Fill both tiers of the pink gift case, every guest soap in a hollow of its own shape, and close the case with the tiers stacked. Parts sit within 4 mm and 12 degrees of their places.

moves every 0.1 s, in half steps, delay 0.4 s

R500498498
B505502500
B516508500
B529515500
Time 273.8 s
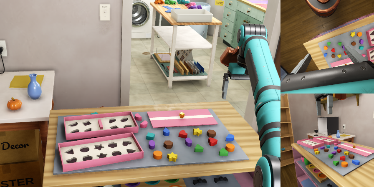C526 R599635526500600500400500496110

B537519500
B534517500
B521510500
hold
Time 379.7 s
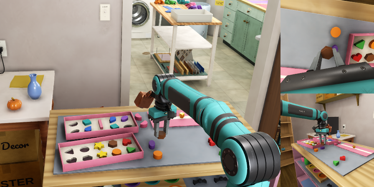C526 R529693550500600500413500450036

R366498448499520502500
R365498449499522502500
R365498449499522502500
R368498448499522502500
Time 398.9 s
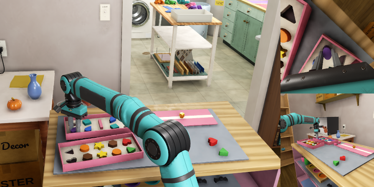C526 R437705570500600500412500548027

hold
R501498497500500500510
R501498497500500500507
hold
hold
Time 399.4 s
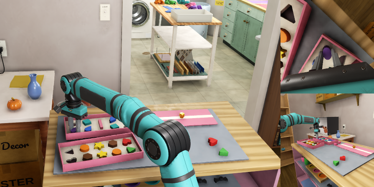C526 R437705570500600500412500548027

R504492498
R504470498
R504446500
R517438502
R536446508500502500500
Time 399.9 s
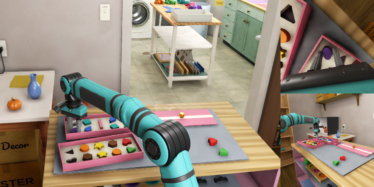C526 R437705570500600500412500548034

R566460517
R594472526500504500500
R619482535500504500500
R633486538500504500500
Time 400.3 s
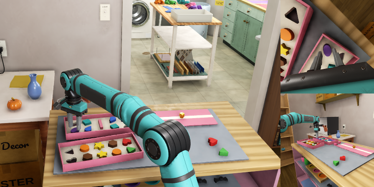C526 R438700570500600500412500548034

R644492540500504500500
R648494542
R650496543500504500500
R648496543
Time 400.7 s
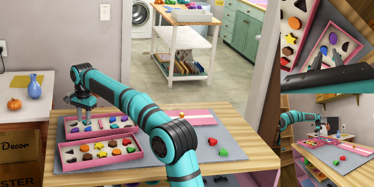C526 R450695574500600500413500549034

R648496543502504499500
R649498541
R644500541502504499500
R638502538
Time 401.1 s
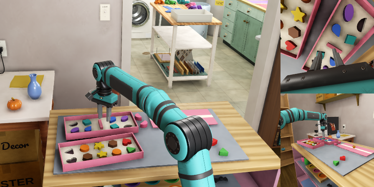C526 R472694581500600500414500551034

R621508533500504500500
R601516529
R575528521
R552534514501502497500
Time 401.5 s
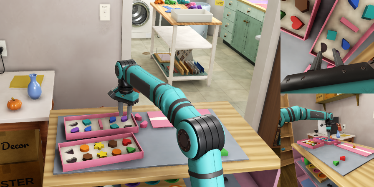C526 R495694588500600500415500552034

R530528507
R516514502502502499500
hold
R503498498
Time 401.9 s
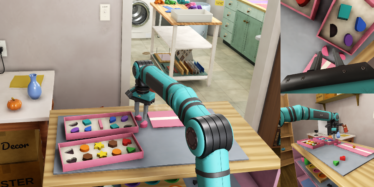C526 R512697593499600500416499554034

hold
hold
R502514499500502500500
R501530497
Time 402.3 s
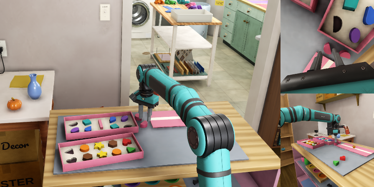C526 R516701594500600500416500554034

R501540497
R502536499500502500500
R503524498
hold
hold
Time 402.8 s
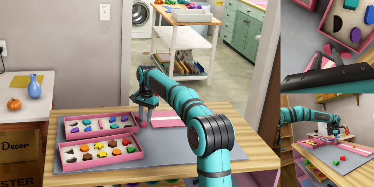C526 R516702594500600500416500555034

R502498499500500500484
hold
hold
hold
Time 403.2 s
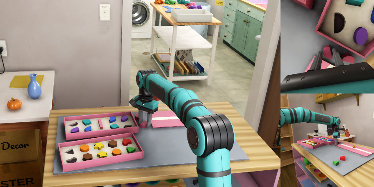C526 R516707594500600500417500556034

R501494497
R501472497500500500491
R499448498
R486426497500502500500
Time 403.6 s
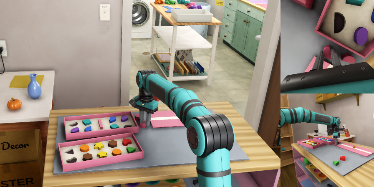C526 R516708594500600500417500556024

R467420493500504500500
R436432490500506500500
R406448487500508500500
R379466484500508500500
R362478483501508502500
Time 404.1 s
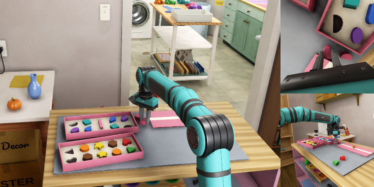C526 R515702594500600500417500556024

R354486483501508502500
R350492482500510503500
R348494482498510501500
R348496481498510501500
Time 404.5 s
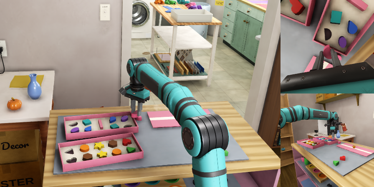C526 R503693593501600500419501559024

R348498481500508500500
R348498480501508502500
R353500481501508502500
R361502483500508503500
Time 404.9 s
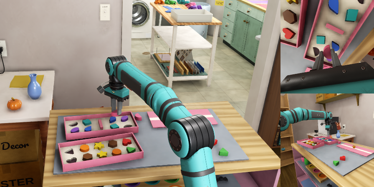C526 R479692590500600500422500563024

R378510486499508501500
R399518487499508501500
R425528490500508500500
R449538490
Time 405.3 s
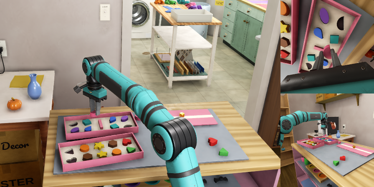C526 R455692588501600501425500567024

R473540495501504501500
R489538497
R497524497
hold
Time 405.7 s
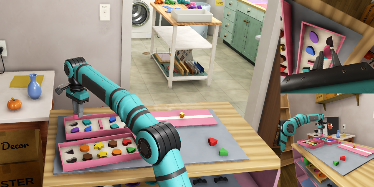C526 R438695586501600500428500570024

hold
R501498499
hold
hold
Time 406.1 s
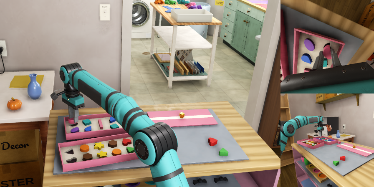C526 R434701585500600500430500571024

R503504500500498500500
R503510500500494500500
R503516500
R501516499
R501512499
R501506499
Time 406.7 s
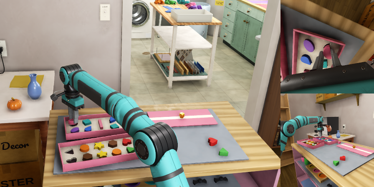C526 R434702585500600500430500571024

R501502499
hold
hold
hold
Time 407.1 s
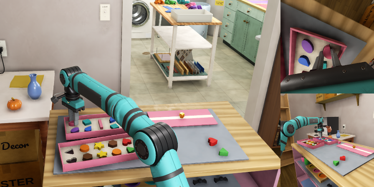C526 R434705586500600500428500569024

R503496497500500500510
R503496497500500500507
hold
hold
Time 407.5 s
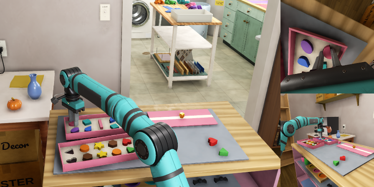C526 R434705586500600500428500569024

R501492499
R501470499
R504448499500498500500
R516438502500488500500
R531444506500476500500
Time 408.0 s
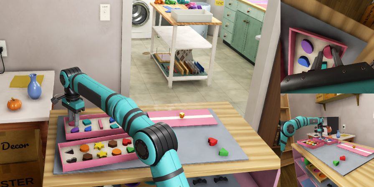C526 R434705586500600500428500569031

R553460516500464500500
R576472524500458500500
R597482530500454500500
R612488535500454500500
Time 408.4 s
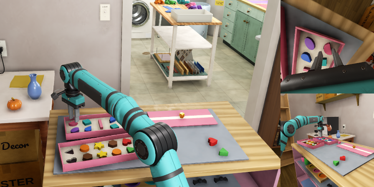C526 R435699586500600500426500567031

R619490538501452502500
R621494539501452502500
R622496540500452500500
R624496538500452500500
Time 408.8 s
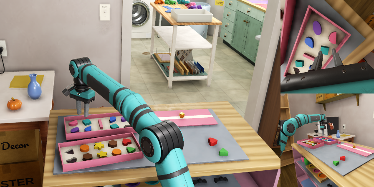C526 R446695590500600500413500549031

R621496538500452500500
R623496539500454500500
R623496538502454500500
R622496538502454500500
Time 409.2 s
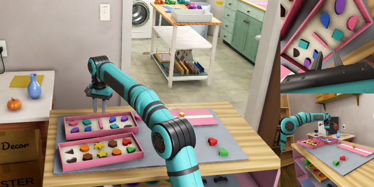C526 R465694596500600500403500524031

R619500537502452500500
R613502535500452500500
R599508531500452498500
R583516525500454498500
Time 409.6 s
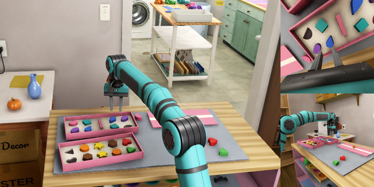C526 R484694603500600500400500499031

R561526519500458498500
R544532512500466500500
R526526506500478500500
R513516501500488500500
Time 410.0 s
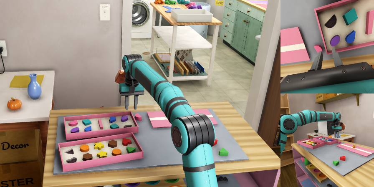C526 R501695608500600500404500473031

hold
hold
hold
R503514499
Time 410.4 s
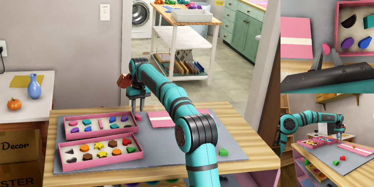C526 R507700611500600500410500456031

R503530499
R504540497
R502536496
R502522496
hold
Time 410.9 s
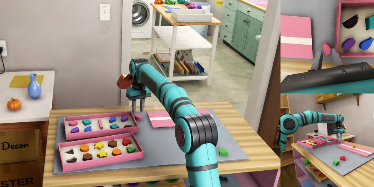C526 R507701611500600500411500455031

hold
R503498499500500500487
hold
hold
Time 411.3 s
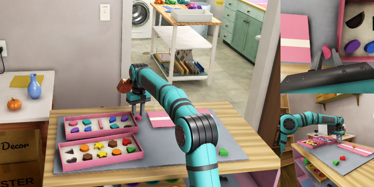C526 R508707611500600500411500455031

hold
hold
hold
R501492498502500501491
R501472498
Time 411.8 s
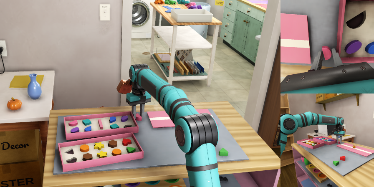C526 R508708611500600500411500455024

R502448496502502501500
R499428493500512500500
R497422487500524500500
R492430480500536500500
R490446474500542500500
